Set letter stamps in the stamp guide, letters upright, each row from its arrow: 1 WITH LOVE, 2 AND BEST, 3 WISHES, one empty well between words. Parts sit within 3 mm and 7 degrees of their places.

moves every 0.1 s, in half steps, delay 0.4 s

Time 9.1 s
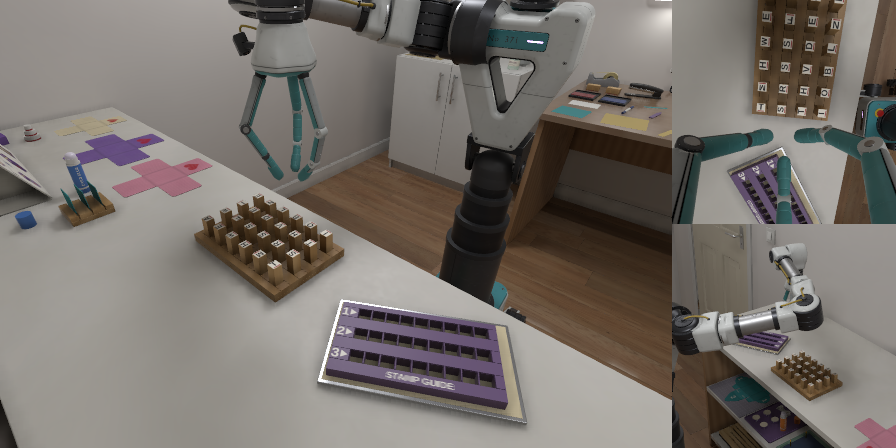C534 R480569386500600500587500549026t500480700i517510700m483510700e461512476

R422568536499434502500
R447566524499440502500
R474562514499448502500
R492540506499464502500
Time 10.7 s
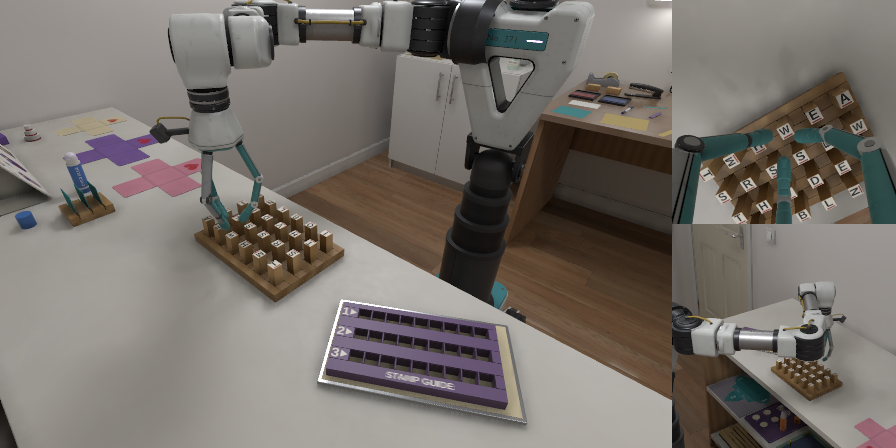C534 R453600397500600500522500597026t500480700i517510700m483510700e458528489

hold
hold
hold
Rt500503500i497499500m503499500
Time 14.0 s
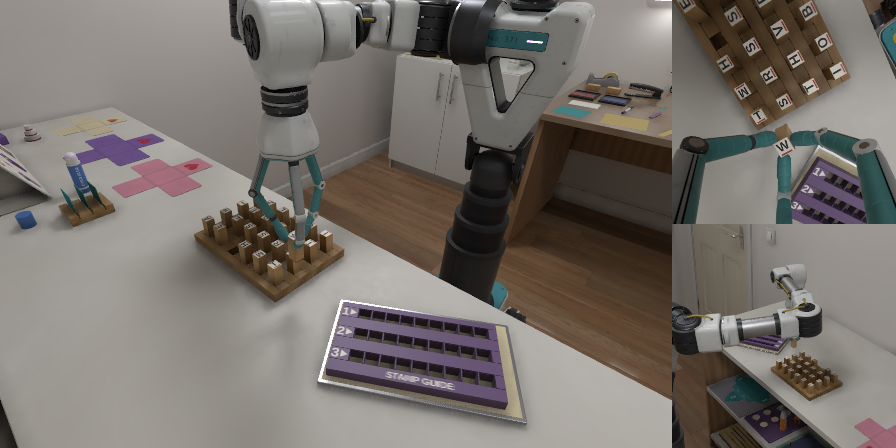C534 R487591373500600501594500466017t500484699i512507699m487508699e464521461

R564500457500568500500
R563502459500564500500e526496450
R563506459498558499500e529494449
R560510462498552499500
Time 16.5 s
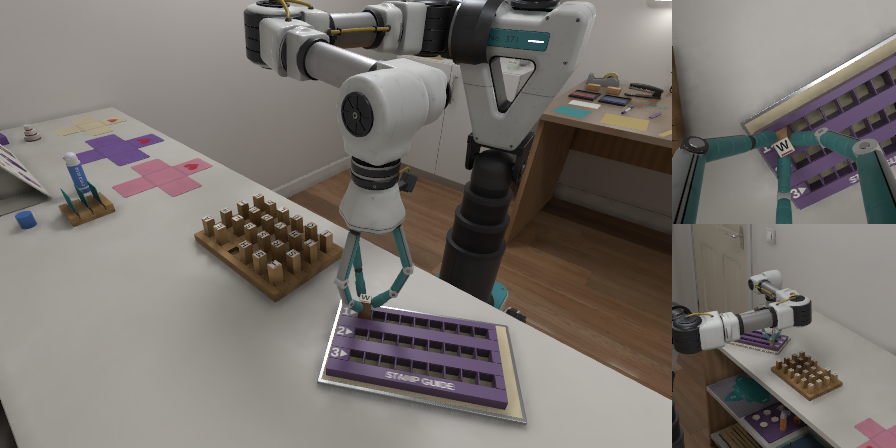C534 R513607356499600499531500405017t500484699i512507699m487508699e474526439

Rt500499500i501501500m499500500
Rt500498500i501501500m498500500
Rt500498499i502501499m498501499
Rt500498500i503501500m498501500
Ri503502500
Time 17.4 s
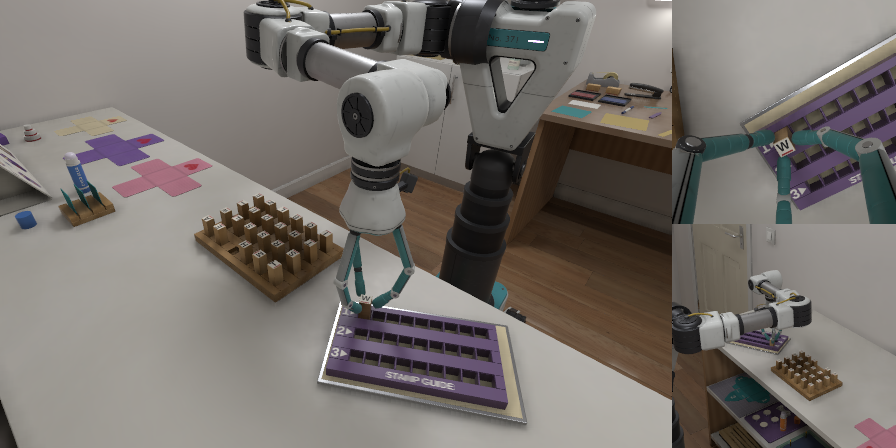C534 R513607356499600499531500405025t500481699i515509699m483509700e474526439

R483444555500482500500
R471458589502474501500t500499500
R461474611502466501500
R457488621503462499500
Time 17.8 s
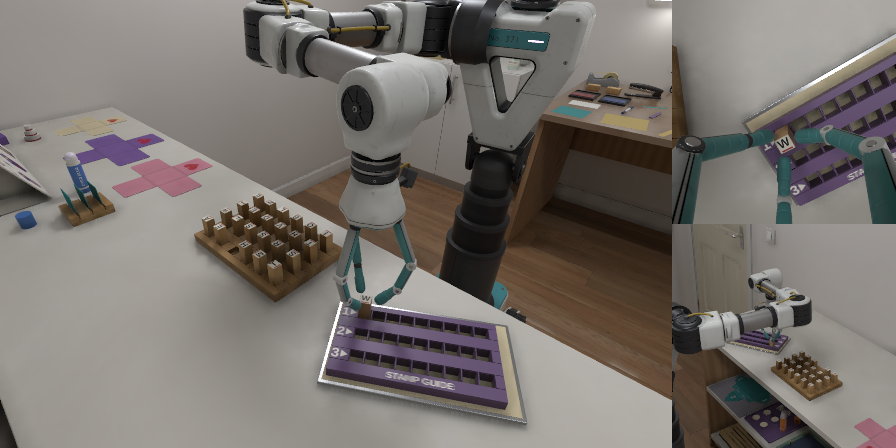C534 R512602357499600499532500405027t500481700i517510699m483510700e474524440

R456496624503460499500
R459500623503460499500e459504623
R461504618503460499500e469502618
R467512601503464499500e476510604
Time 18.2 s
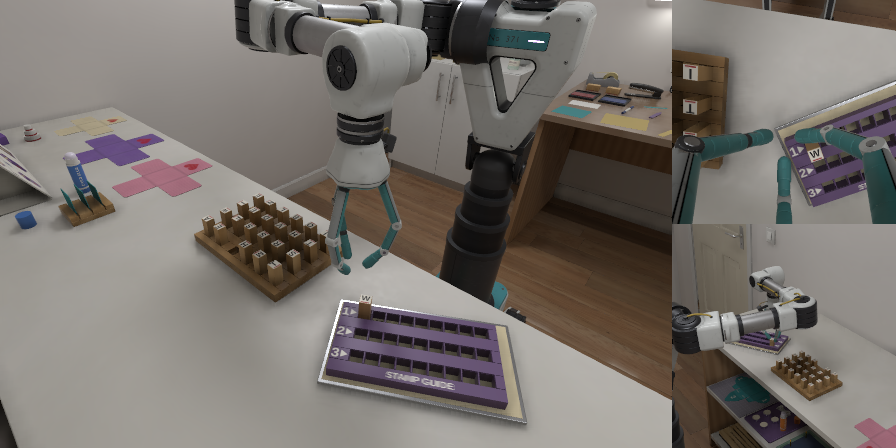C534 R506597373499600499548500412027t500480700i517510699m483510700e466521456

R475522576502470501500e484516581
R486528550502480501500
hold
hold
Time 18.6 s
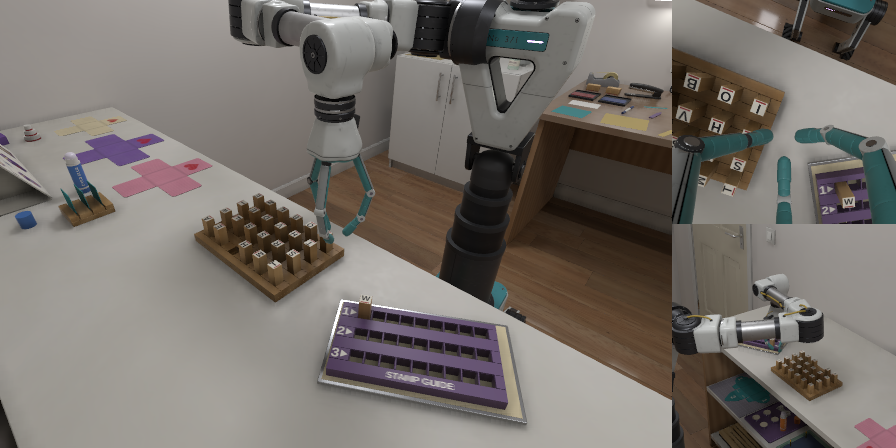C534 R499598392500600499567499425027t500480700i517510699m483510700e460522476

R501500503
hold
R502498501
R504500501
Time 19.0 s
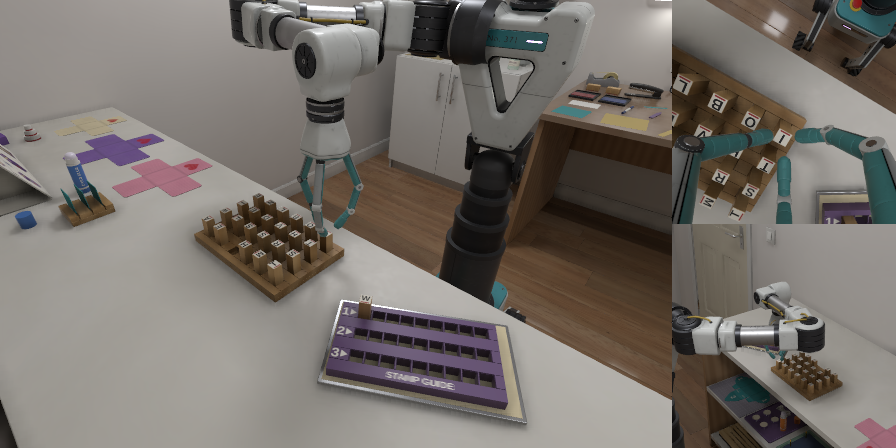C534 R497601399500600500573500432027t500480700i517510699m483510700e459524482

R504508501
R504518501
R502526501
R502526501
R502516501
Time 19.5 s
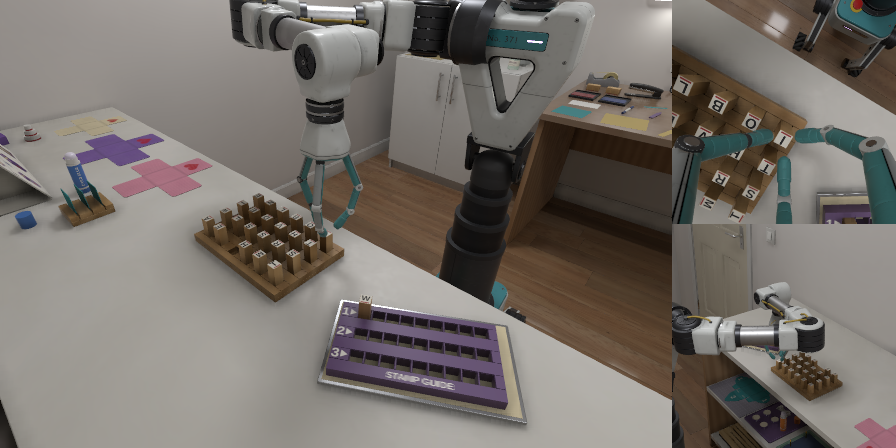C534 R497602399500600500573500432027t500480700i517510699m483510700e459524482

hold
R502500501
hold
hold
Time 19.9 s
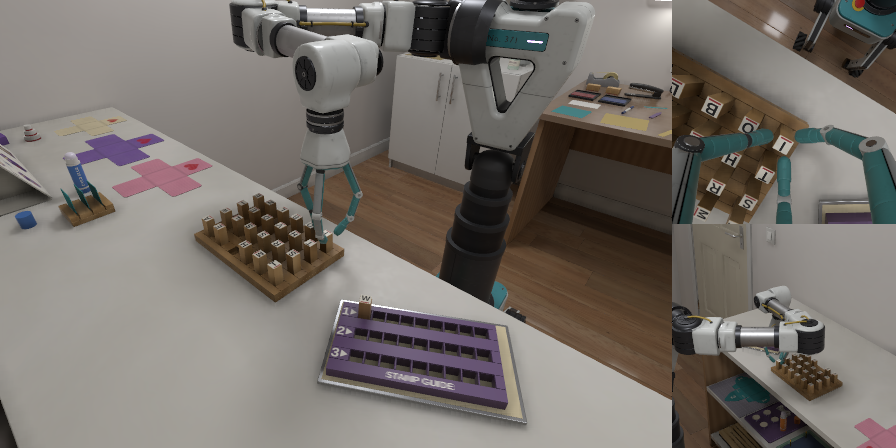C534 R497606399500600500573500432027t500480700i517510699m483510700e459526482

Rt500505500i497498500m504497500
hold
Rt500505500i497498500m504497500
Rt500505500i496498500m505498500
Rt500505500i501500500m501500500
Rt500503499i495497499m506497498
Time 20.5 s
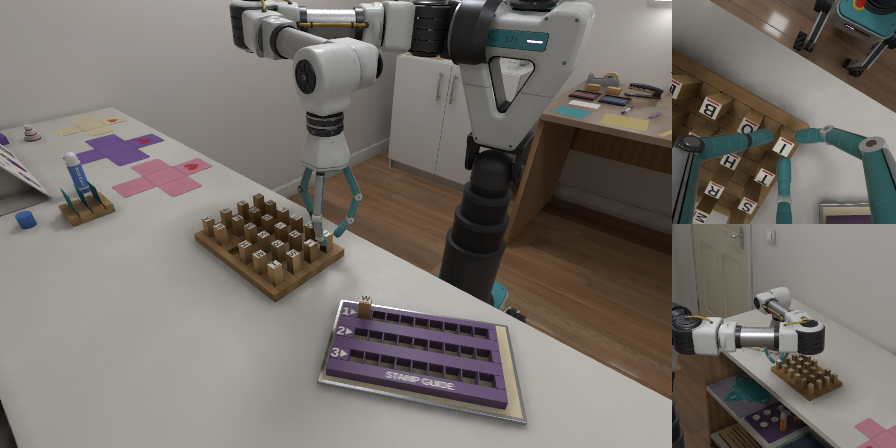C534 R497607399500600500573500432022t500483700i516509699m485509700e459526482

R502486501t500502498i494497498m507496497
R504464501500502500500t500503498i491496497m509495497
R503444499500510500500t500504499i492497498m508497498
R504438499500526500500i493498498
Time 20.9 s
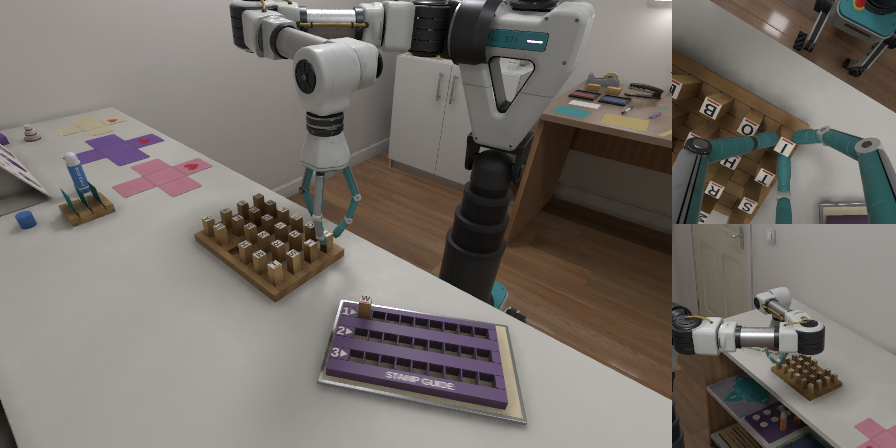C534 R497606399500600500573500432018t500488700i516509700m486508700e459526482

R504442495500540500500m508498498
R508448490500552500500e503474492
R514456479500558500500e504474482
R518466468500564500500e507476468
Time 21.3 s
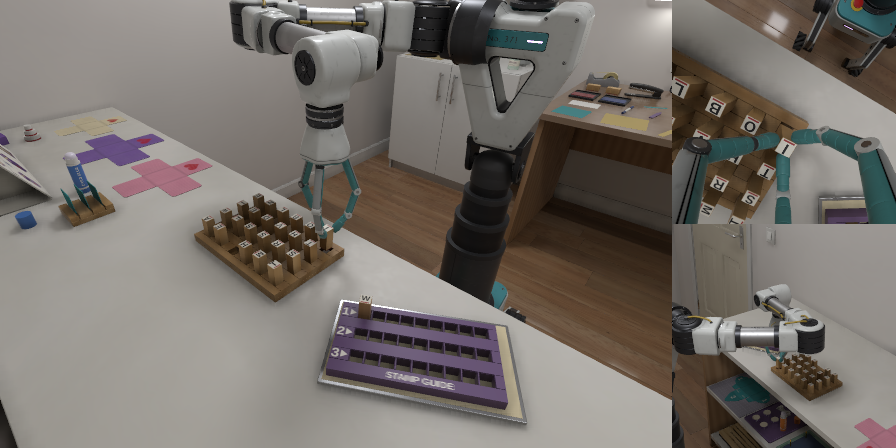C534 R497601399500600500571500429015t500488699i514508699m487506700e459524482

R522476461500566500500
R524486457501570498500
R524490456500574500500
R525494454500576500500
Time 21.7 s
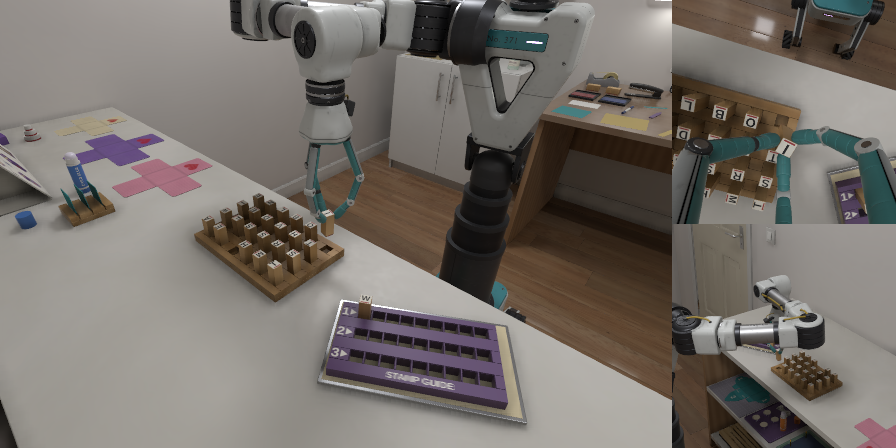C534 R498593397500600500547500412015t500488699i514508699m487507700e460519479

R525496454500580500500t500502500i492499498
R525498454500580500500e513490456
R525498454498582499500e515488457
R525496454498582499500
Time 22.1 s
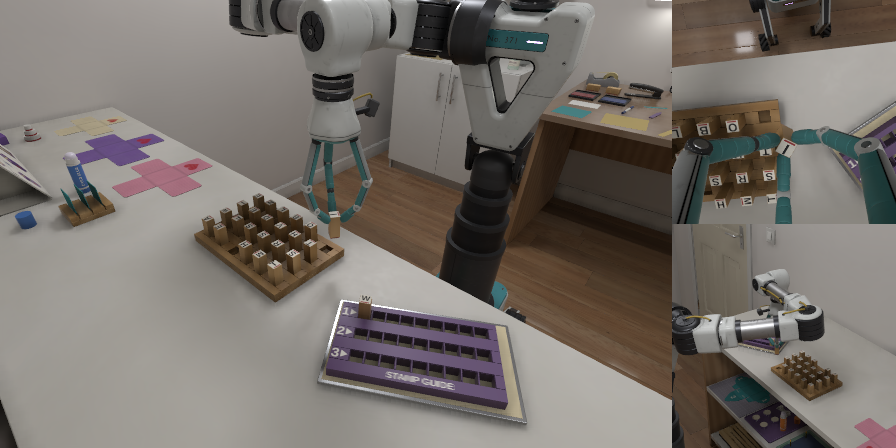C534 R501591390500600500508500400015t500488699i514508699m487507700e461517471

R525498454498584499500i493498498m509499497
R525498454500582500500
R525498454500582500500
R525498454500580500500
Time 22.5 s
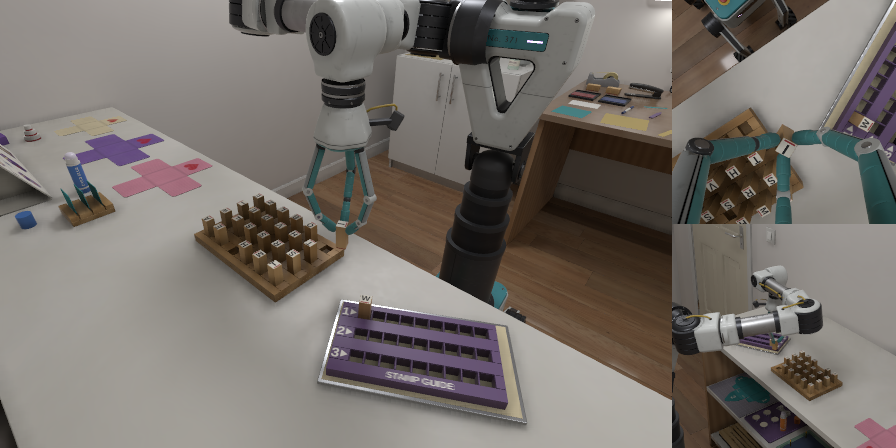C534 R505591382501600500462500407016t500488699i514509699m487507700e464515463

R525498454498578499500m508498498e522488457
R525498454498576499500e521490459
R525498454497574501500e524490456
R524500456500570500500
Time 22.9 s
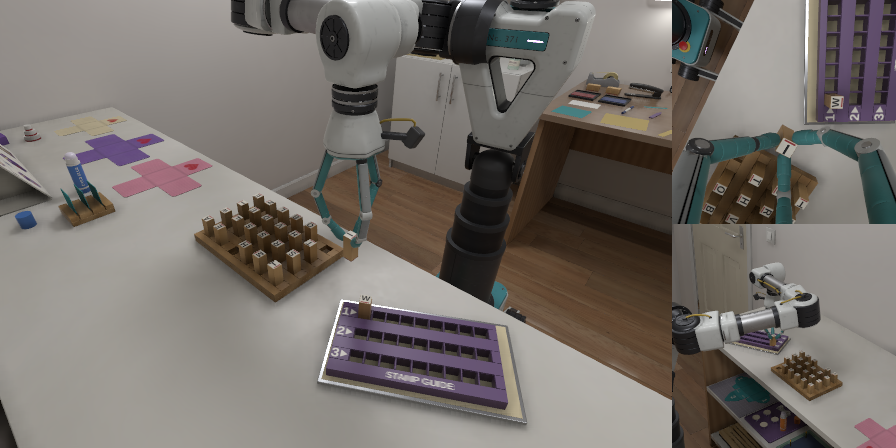C534 R508591374501600500424501435016t500489699i514509700m487507700e467515455

R524502456500566500500
R527506454500562500500
R525508454500556500500
R524510456500548500500
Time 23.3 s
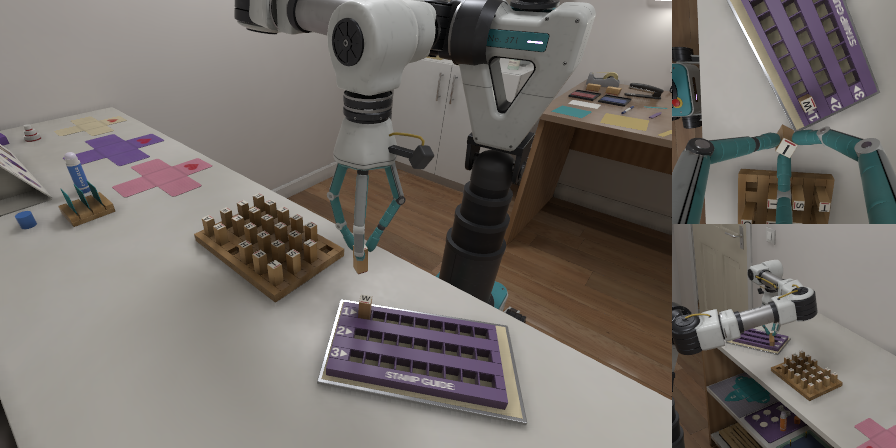C534 R512591366501600499403500474016t500489699i514509699m487508700e471513447

R521508465498536499500t500501499
R514504477
hold
R503498497499502502500
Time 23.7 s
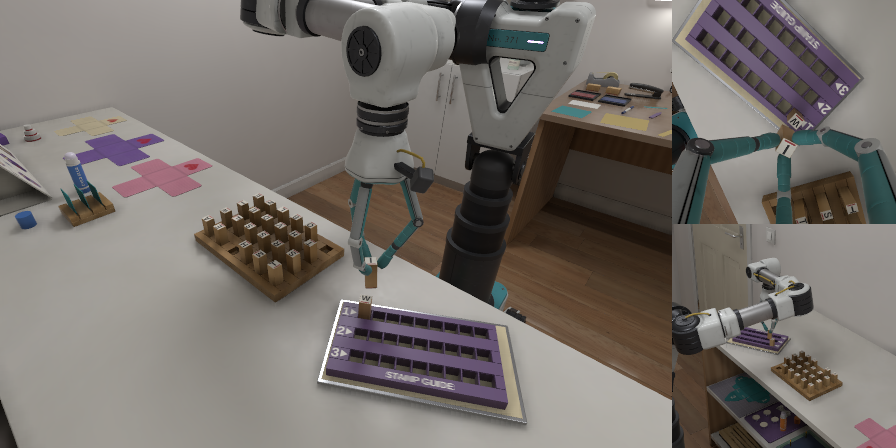C534 R516592358501600500400501509016t500489699i514509699m487508700e476513440

hold
hold
R510508501501500509500
R514522503501500515500
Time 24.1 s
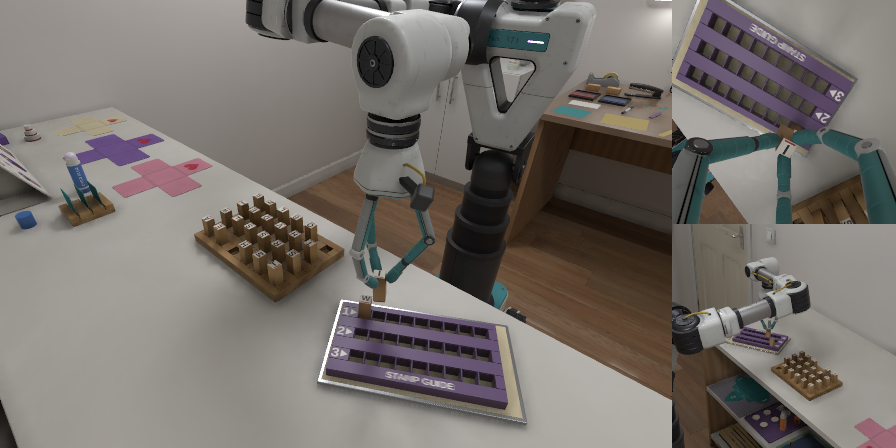C534 R518593354501600499402501521016t500488699i514509699m487507700e477514438

R515538501501500515500e517504476
R510546501
R506544500
R503540503
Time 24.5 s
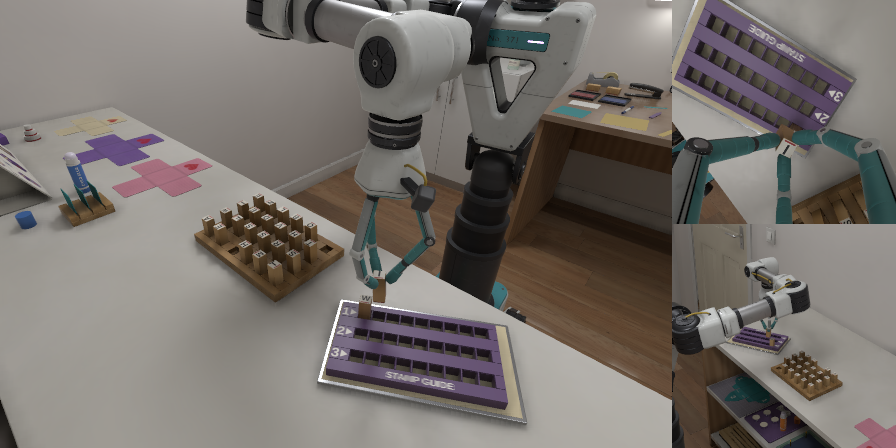C534 R518594355498600500402498521016t500488699i514509699m487507700e478513436

R502536501
R502532501
R502522501
hold
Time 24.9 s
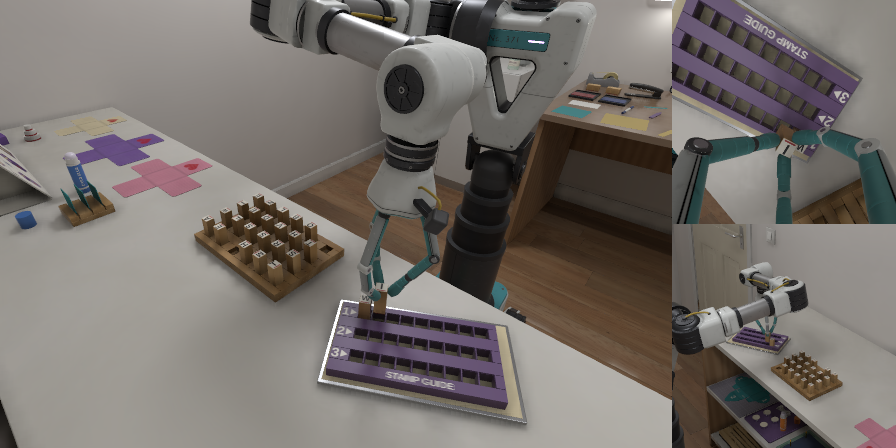C534 R519601355493600500403493521016t500488699i514509699m487507700e480516434

hold
hold
Rt500501500i494498498m507498498
Ri498499499m502499499
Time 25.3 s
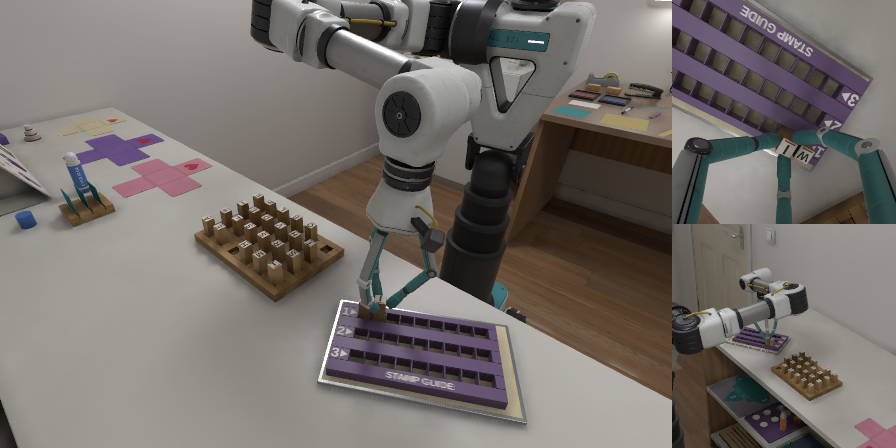C534 R519606355493600500403493521016t500488699i514509699m487507700e479518434

Rt500499500i501500500m499500500
Rt500499500i501501500m499501500
Rt500498500i501501500m499501500
Rt500497500i502502500m498502500
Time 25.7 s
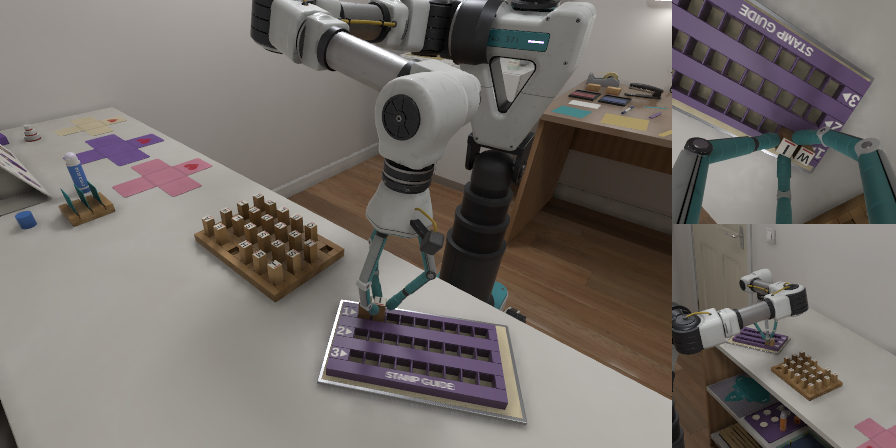C534 R519607355493600500403493521016t500488699i514509699m487507700e479518434

Rt500496500i503502500m497502500
Rt500495500i502501500m497502500
Ri500499500
Ri499499500
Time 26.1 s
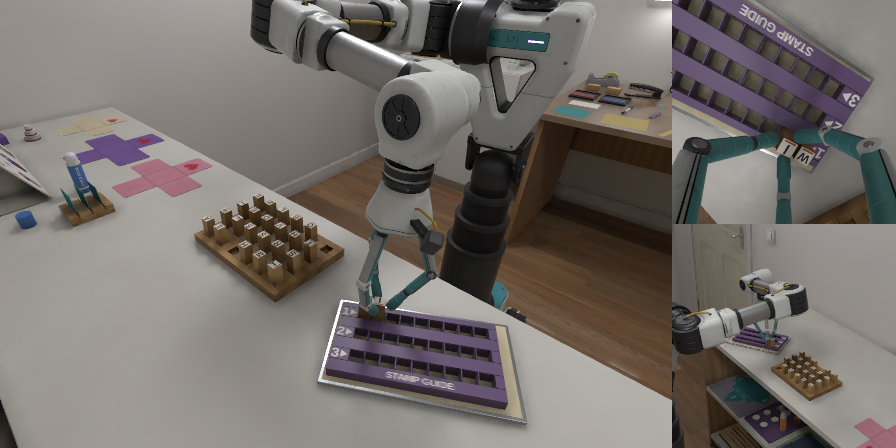C534 R519607355493600500403493521021t500486699i516510700m485509700e479518434

R502494501t500499500m500500499
R500472500500496500500
R492450504500492500500
R461442520503474499500
R427452538503456497500e462478559
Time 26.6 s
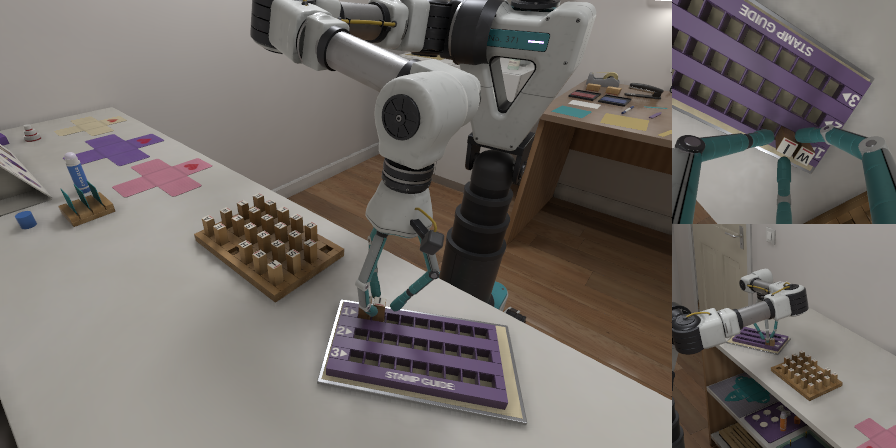C534 R519607355493600500403493521027t500481699i517510700m482510700e479518434

R397470553504438495500
R382482558504426495500
R378494563504420495500
R379498561504416495500
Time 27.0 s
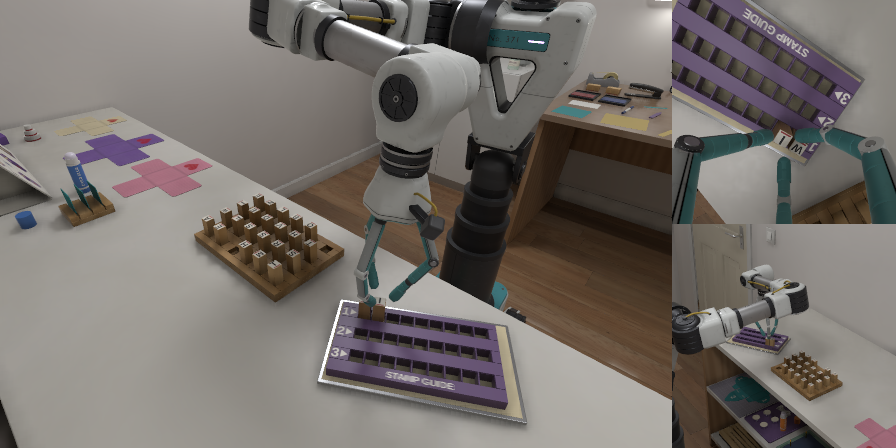C534 R515600356493600500401493513027t500480699i517510700m482510699e476515439

R381502560504418495500e461516586
R389504556503422497500e470516574
R410516545501434496500e477520558
R436526532501448498500e485520543
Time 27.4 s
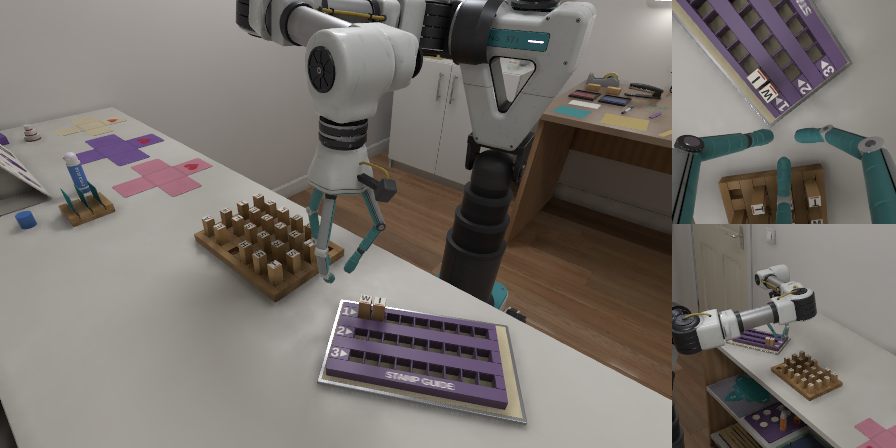C534 R496597366497600499404497472027t500480699i517510700m482510699e467516455

R464524517501468498500
R487514508
hold
R502498501499498502500
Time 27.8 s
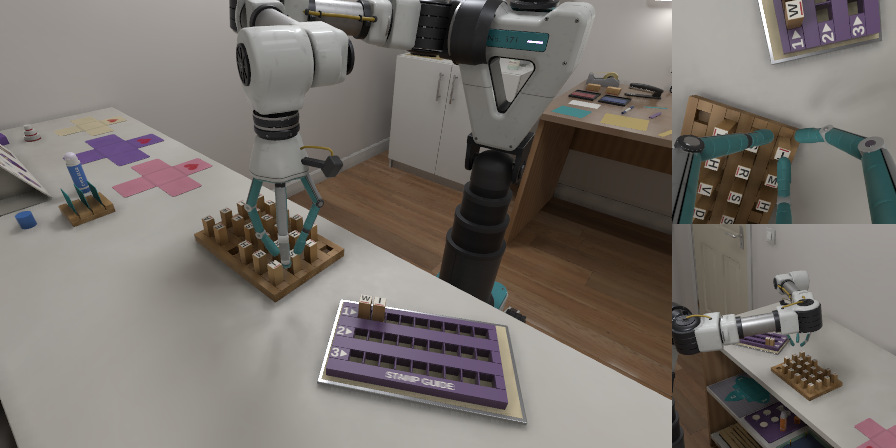C534 R478599374500600500425500434027t500480699i517510700m482510699e463519466

hold
hold
hold
hold
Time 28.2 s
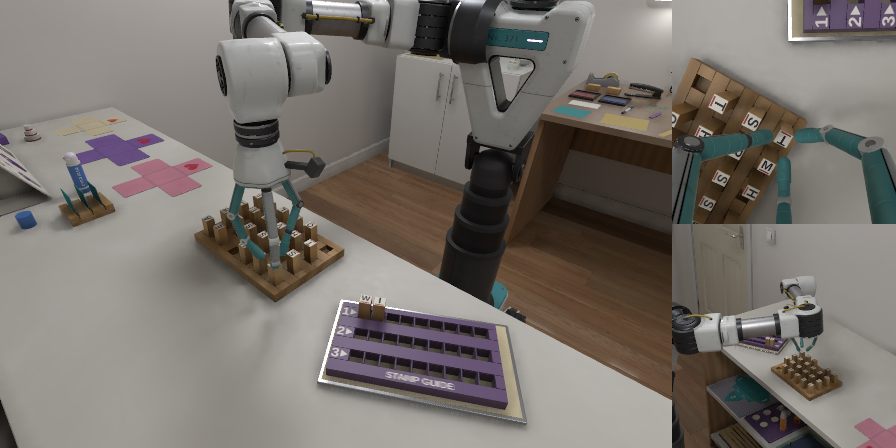C534 R475602376501600500432501427027t500480699i517510700m482510699e462520467

R504508499
R504518499
R504526499
R504524501500502500500
R504516501
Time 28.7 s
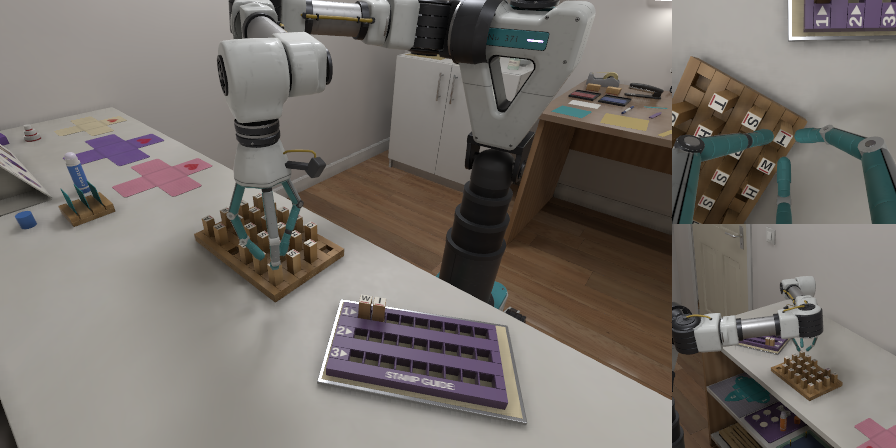C534 R475602376500600500432500427027t500480699i517510700m482510699e462520467

hold
hold
hold
Rt500502500i497498500m502499500
